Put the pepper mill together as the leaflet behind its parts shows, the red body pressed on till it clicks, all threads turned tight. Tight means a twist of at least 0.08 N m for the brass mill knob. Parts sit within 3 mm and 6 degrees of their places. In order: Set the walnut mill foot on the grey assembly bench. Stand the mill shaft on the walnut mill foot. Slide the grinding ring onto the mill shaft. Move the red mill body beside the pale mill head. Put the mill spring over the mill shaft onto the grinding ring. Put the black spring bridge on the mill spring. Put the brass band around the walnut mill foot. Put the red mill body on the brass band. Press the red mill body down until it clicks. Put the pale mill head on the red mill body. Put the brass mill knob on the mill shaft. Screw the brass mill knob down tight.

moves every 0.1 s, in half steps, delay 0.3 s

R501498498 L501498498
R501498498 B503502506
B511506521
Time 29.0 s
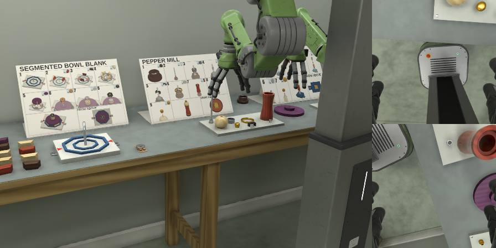C520 R612598665499600500481500598126t518426647i518574647m482574647r482426647e636562597 L541598621500600500588500547126t518574647i518426647m482426647r482574647e554555547

B521512540
B528516553
B530518557
B527516551
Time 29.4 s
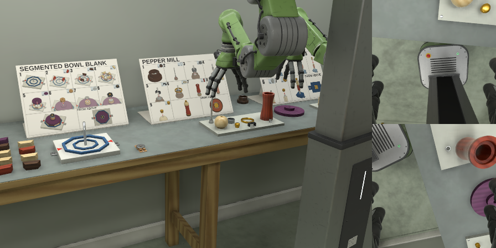C520 R603597666499600500476499597126t518426647i518574647m482574647r482426647e630562600 L535597619499600501586500552126t518574647i518426647m482426647r482574647e550555547

L499500497 B519511537
B509505518
hold
hold
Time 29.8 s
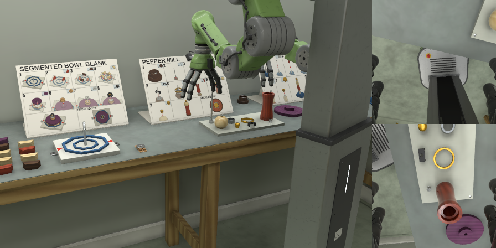C520 R571598671500600500462500593126t518426647i518574647m482574647r482426647e611562608 L510599614501600500577499563126t518574647i518426647m482426647r482574647e539555544

hold
hold
hold
hold
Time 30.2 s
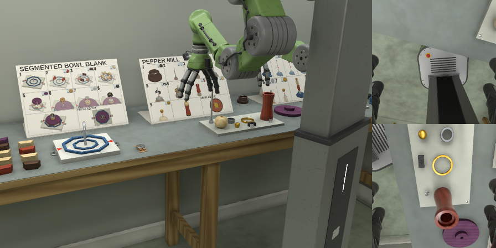C520 R573597669499600500462499592126t518426647i518574647m482574647r482426647e610562608 L513597612500600501577500564126t518574647i518426647m482426647r482574647e539555543

hold
hold
hold
hold
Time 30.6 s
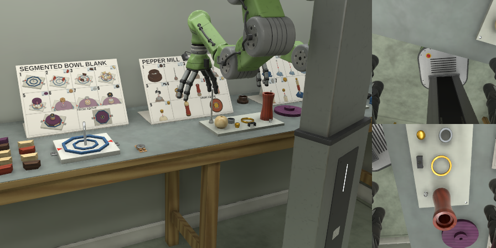C520 R571598670500600500462500592126t518426647i518574647m482574647r482426647e610562608 L511598613500600500577500564126t518574647i518426647m482426647r482574647e539555543

R505498521514490491500t500505500i500495500m500495500r500505500
R507498544530480482500t500511500i500489500m500489500r500511500e497508501
R510496559541472474500t500511500i500489500m500489500r500511500
R513494565545470469500t500509499i500489499m500489499r500511499
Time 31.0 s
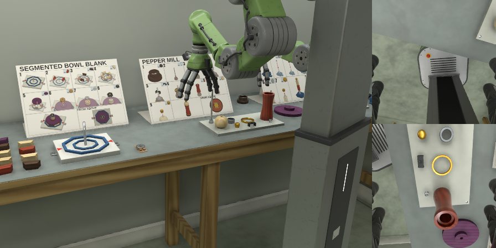C520 R573598671501600503460498591126t518428647i518572647m482572647r482428647e610563609 L512598613500600500577500564126t518574647i518426647m482426647r482574647e539555543

R515488566547468466500t500506500i500489500m500489500r500511500
R513484565545468465500t500505500i500489500m500489500r500511500
R510480564546468463500t500506500i500488500m500488500r500512500
R505476564546468463500t500507500i500489500m500489500r500511500
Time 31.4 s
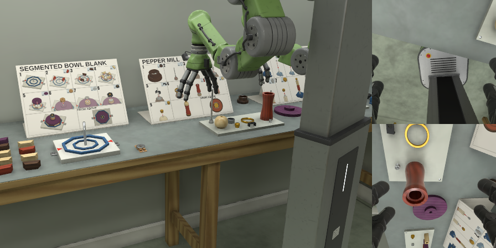C520 R575597684516594530443484580102t518440647i518558647m482558647r482442647e609565609 L511598613500600500577500564126t518574647i518426647m482426647r482574647e539555543

R501474559544466462500t500508500i500496500m500496500r500504500
R498470555544466459500t500509500i500496500m500496500r500504500
R496468552544466459500t500509500i500497500m500497500r500503500
R491468547543466461500i500485499m500485499r500515499
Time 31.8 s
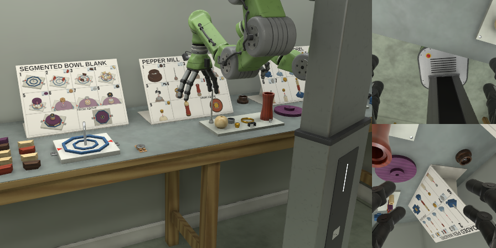C520 R577592698528574561422481559081t518448647i518545647m482545647r482455647e610569607 L512598613500600500577500564126t518574647i518426647m482426647r482574647e539555543

R487468543541466460500t500498500i500499500m500499500r500501500
R482466538539464459500t500501500i500502500m500502500r500498500
R477468535537462458500
R474470529537462458500
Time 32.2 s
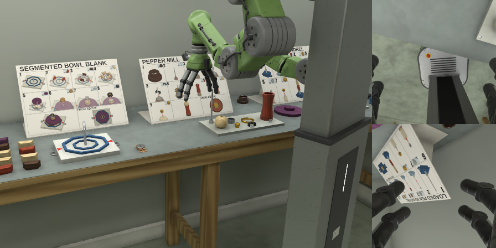C520 R576585710527545585406492534063t518458647i518536646m482536646r482464646e613573605 L512598613500600500577500564126t518574647i518426647m482426647r482574647e539555543

R469474525535462458500
R466478518534460457500
R463482515532458456500
R461488509529456457500
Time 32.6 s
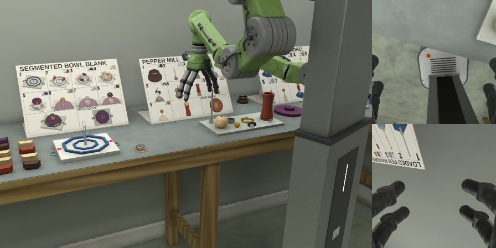C520 R570578718512515598402515510067t518458647i518541647m482541647r482459647e616575602 L512598613500600500577500564126t518574647i518426647m482426647r482574647e539555543

R460494504526454459500
R458502499523452460500
R456510493518450460500
R459518488514450460500
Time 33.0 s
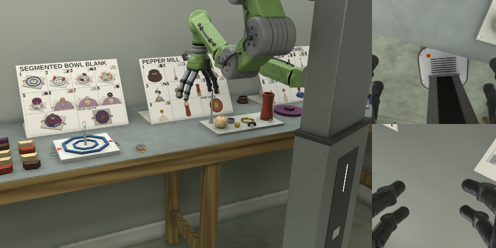C520 R561574721484494599411544488067t518458647i518541647m482541647r482459647e617577598 L512598613500600500577500564126t518574647i518426647m482426647r482574647e539555543

R466522483511452456500
R473528482511458452500
R485534485512470446500e490498506
R495536488515478440500e493498505
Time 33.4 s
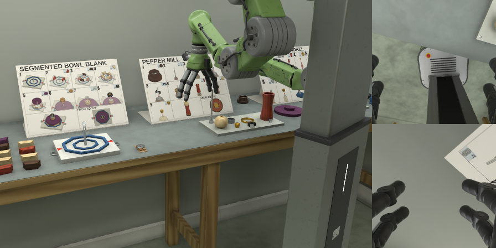C520 R551576720450493586435569469067t518458647i518541647m482541647r482459647e616578596 L512598613500600500577500564126t518574647i518426647m482426647r482574647e539555543

R502534492514484438500e495496506
R505532494514486438500e496494507
R508532493512486438500e496490507 Le500502500
R511532492512486438500
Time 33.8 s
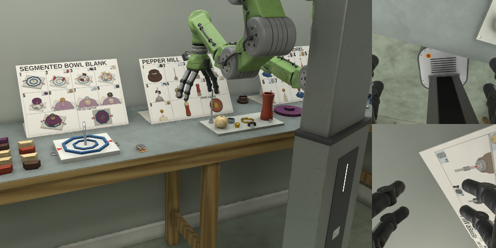C520 R548585717433511574480592468067t518458647i518541647m482541647r482459647e614578598 L512598613500600500577500564126t518574647i518426647m482426647r482574647e539555543

R517532493510488438500
R519534494509488435500
R522528496508490437500
R527528496506490436500
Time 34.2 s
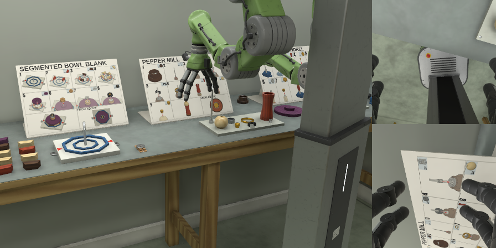C520 R549592716436532570519595475067t518458647i518541647m482541647r482459647e614576599 L512598613500600500577500564126t518574647i518426647m482426647r482574647e539555543

R531526496506492436500
R535524498506492436500
R538520497504494435500
R539516498504496435500
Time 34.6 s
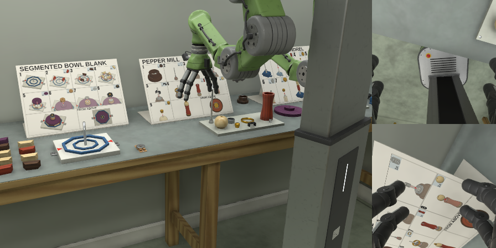C520 R555599715451554568562577483067t518458647i518541647m482541647r482459647e613575601 L512598613500600500577500564126t518574647i518426647m482426647r482574647e539555543

R542514497506498436500
R543510500505498437500
R543504500504500439500
R541500499506502445500
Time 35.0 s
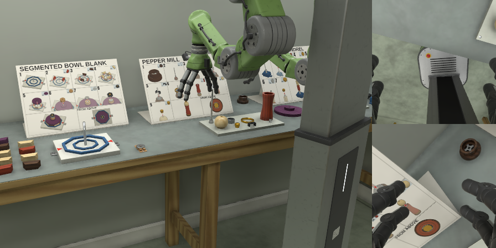C520 R565604715481570569593536489067t518458647i518541647m482541647r482459647e612574605 L512598613500600500577500564126t518574647i518426647m482426647r482574647e539555543

R526498498505502464500
hold
R502500496
hold
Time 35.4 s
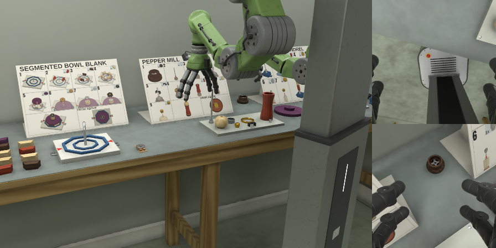C520 R573605715506570572599502490067t518458647i518541647m482541647r482459647e611573607 L512598613500600500577500564126t518574647i518426647m482426647r482574647e539555543

hold
hold
hold
hold
hold
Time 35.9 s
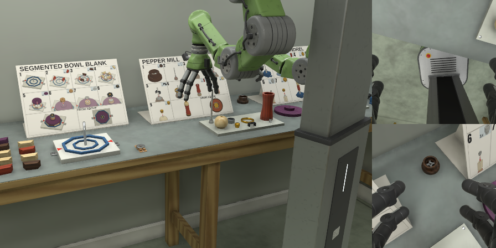C520 R573605715508569572599500489067t518458647i518541647m482541647r482459647e611573607 L512598613500600500577500564126t518574647i518426647m482426647r482574647e539555543

R502512522
R502530548
R504546574
R505552586
R505556595500500500500
R505556595
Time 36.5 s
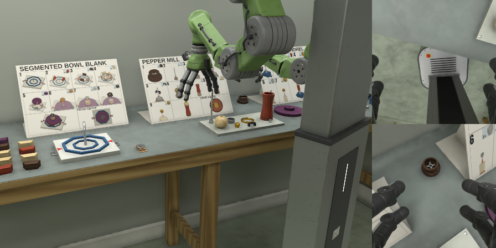C520 R573609722508569572599500489067t518458647i518541647m482541647r482459647e607574613 L512598613500600500577500564126t518574647i518426647m482426647r482574647e539555543

R506556593
R506552589
R504544574
R504532558
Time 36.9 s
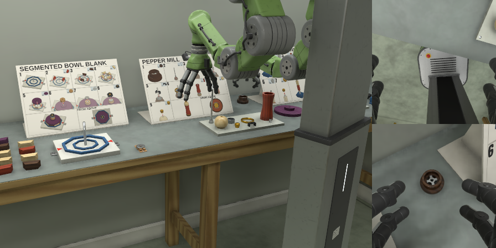C520 R574620739508570571599500489067t518458647i518541647m482541647r482459647e602574625 L511598613500600500577500564126t518574647i518426647m482426647r482574647e539555543

R502518530
R502504510
hold
hold
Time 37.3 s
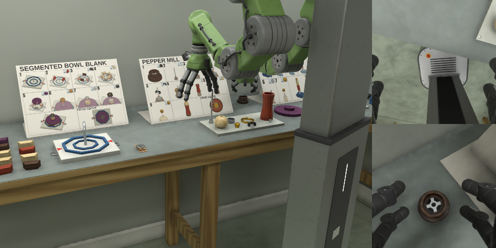C520 R575630755508570571599500489067t518458647i518541647m482541647r482459647e598570640 L512598613500600500577500564126t518574647i518426647m482426647r482574647e539555543

hold
hold
R498512504
R498526508
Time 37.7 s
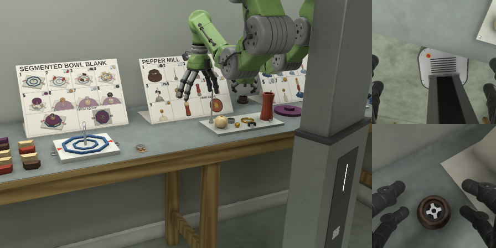C520 R575630757508570571599500489067t518458647i518541647m482541647r482459647e598570642 L512598613500600500577500564126t518574647i518426647m482426647r482574647e539555543

R500532509
R499528506
R500522500
R501518498
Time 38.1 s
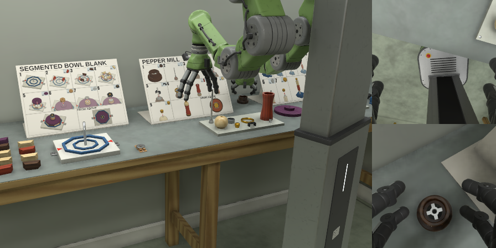C520 R575634758508570571599500489067t518458647i518541647m482541647r482459647e597569645 L512598613500600500577500564126t518574647i518426647m482426647r482574647e539555543

R502512496
hold
hold
Rt500503500i500497500m500497500r500503500
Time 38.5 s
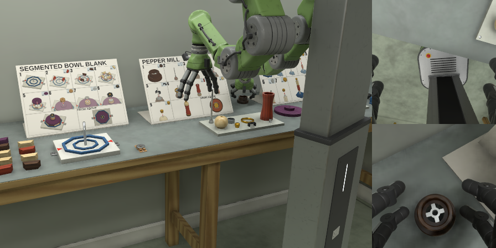C520 R575639759508570571599500489067t518458647i518541647m482541647r482459647e596569646 L512598613500600500577500564126t518574647i518426647m482426647r482574647e539555543

Rt500508500i500492500m500492500r500508500
Rt500512500i500488500m500488500r500512500
Rt500501500i500498500m500498500r500502500
Rt500507498i500489498m500489498r500511498
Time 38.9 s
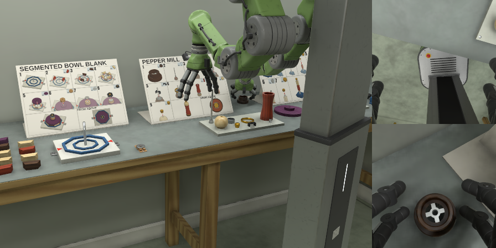C520 R575640759508570571599500489060t518462647i518538647m482538647r482462647e596569647 L512598613500600500577500564126t518574647i518426647m482426647r482574647e539555543

Rt500503500i500497500m500497500r500503500
Rt500505500i500496500m500496500r500504500
Rt500504500i500494499m500492499r500508499
Rt500512496i500481494m500479494r500521494
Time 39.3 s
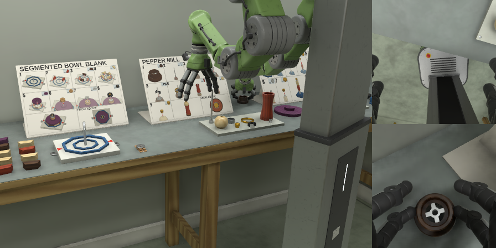C520 R575640759508570571599500489042t518471646i518528646m482530646r482470646e596569647 L512598613500600500577500564126t518574647i518426647m482426647r482574647e539555543

Rt500518494i500473490m500470489r500530489
Rt500496501i500506502m500498500r500502500
hold
hold
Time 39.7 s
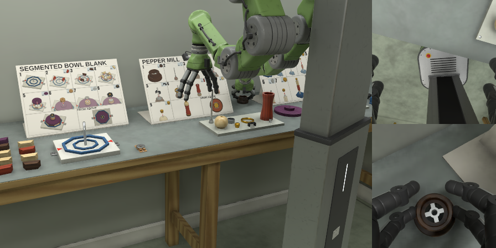C520 R575640759508570571599500489021t518480644i518516643m482529646r482471646e596569647 L512598613500600500577500564126t518574647i518426647m482426647r482574647e539555543

Rm500497500r500503500
Rm500496500
R501494498r500504500
R500478496i500501500
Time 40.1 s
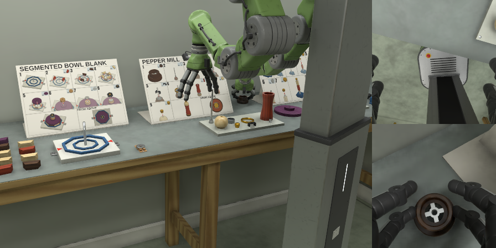C520 R575639759508570571599500489037t518473646i518526646m482530647r482470647e596569646 L512598613500600500577500564126t518574647i518426647m482426647r482574647e539555543

R500460491500498500500m500495499r500505499
R497446476502490501500
R495440453500482500500m500494499r500506499
R493434431500476500500
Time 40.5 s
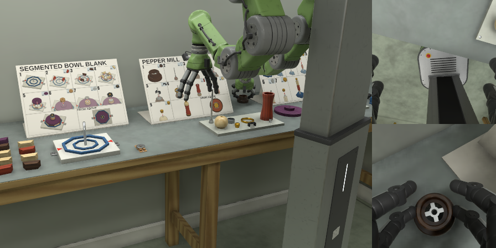C520 R575636758507570571599500490039t518472646i518527646m482530647r482470647e597569644 L512598613500600500577500564126t518574647i518426647m482426647r482574647e539555543

R489426420500472500500m500494498r500506498
R483428415500468500500
R474430415500466500500m500493498r500507498
R460438416500466500500
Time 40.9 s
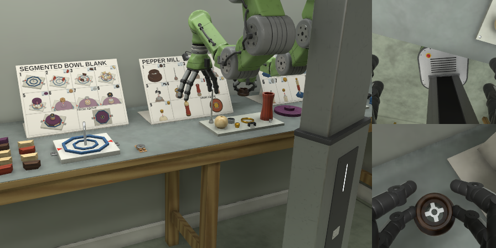C520 R573625748498570572600500503039t518472646i518527646m482529647r482471647e601572634 L512598613500600500577500564126t518574647i518426647m482426647r482574647e539555543

R447444421500466500500
R436452424500466500500r500508498
R429458427500466500500m500492498
R422462428500466500500
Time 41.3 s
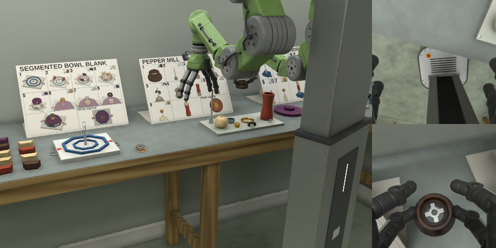C520 R567611731482570569597500526039t518472646i518527646m482529647r482471647e607573618 L512598613500600500577500564126t518574647i518426647m482426647r482574647e539555543

R417464430499466502500
R416468432499468502500m500491498r500509498
R416470432499468502500e499502497
R415468434499468502500
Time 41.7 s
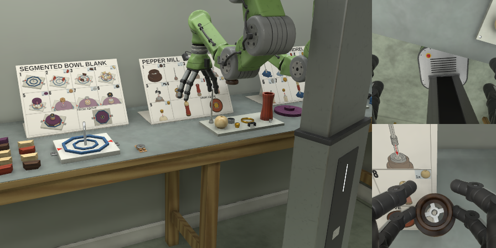C520 R549602714464570562587499550039t518472646i518527646m482529646r482471647e609572609 L512598613500600500577500564126t518574647i518426647m482426647r482574647e539555543

R415468434499468502500r500510498
R415466434500468500500m500490498
R416468432500468500500
R416468432499468502500r500511498
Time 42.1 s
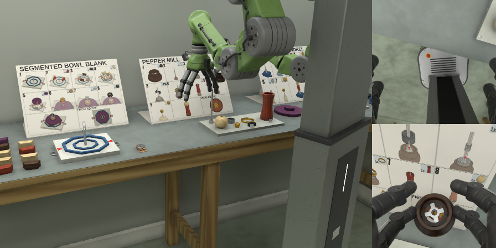C520 R534597702453569554575500566039t518472646i518527646m482529646r482471647e609572609 L512598613500600500577500564126t518574647i518426647m482426647r482574647e539555543

R416468432499468502500m500489498
R416468432499466502500
R416468432498466499500r500511498
R416466432498468499500r500512498
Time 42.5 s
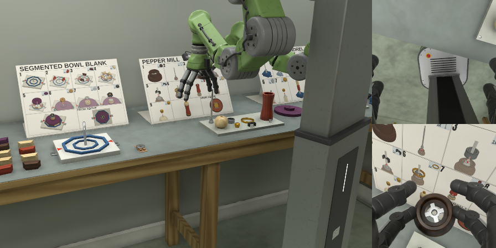C520 R516590688442569543559499581039t518472646i518527646m482529647r482471647e606570611 L512598613500600500577500564126t518574647i518426647m482426647r482574647e539555543

R418468433499468502500m500488498
R418468433499468502500
R418466433499468502500r500512497
R419466431500468500500r500513497
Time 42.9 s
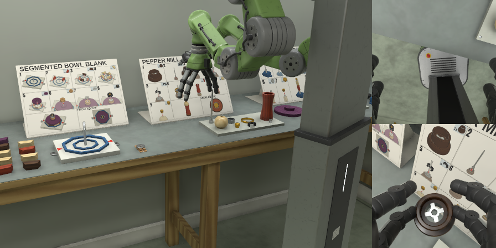C520 R498584674435570529540499592039t518472646i518527646m482529647r482471647e600568614 L512598613500600500577500564126t518574647i518426647m482426647r482574647e539555543

R420468434500468500500
R427470440499472502500m500487497
R439474448497476501500
R465484468
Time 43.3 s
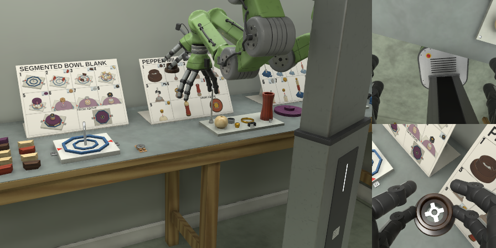C520 R479577659429570512515499599039t518472646i518527646m482529647r482471647e587563619 L512598613500600500577500564126t518574647i518426647m482426647r482574647e539555543

R489492487500494500500r500514496
Rm500486496
hold
hold
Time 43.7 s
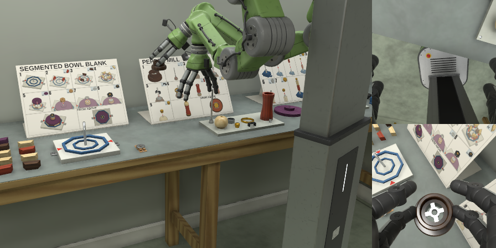C520 R470574651429570503504500600039t518472646i518527646m482529647r482471647e580560620 L511598613500600500577500564126t518574647i518426647m482426647r482574647e539555543

hold
R502500501m500485496
Rr500515496
R504498500
Rm500485495r500515495
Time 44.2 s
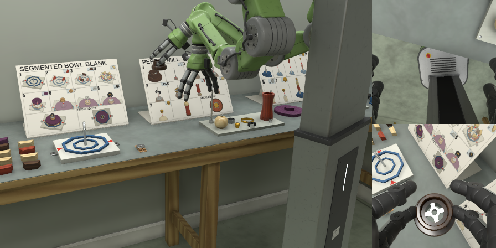C520 R470574652428570503504500600039t518472646i518527646m482529647r482471647e580560620 L512598613500600500577500564126t518574647i518426647m482426647r482574647e539555543

hold
Rm500484495
hold
Rr500516496
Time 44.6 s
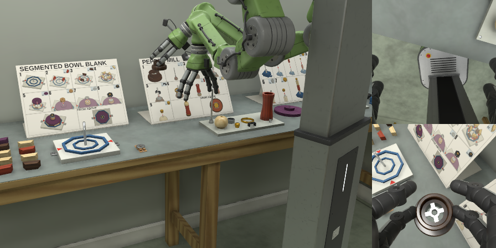C520 R471574652428570503504500600039t518472646i518527646m482529647r482472647e580560620 L511598613500600500577500564126t518574647i518426647m482426647r482574647e539555543

B497501498
B487504492
Rm500483496 B473509483
B460514474
Rr500517496 B450517468
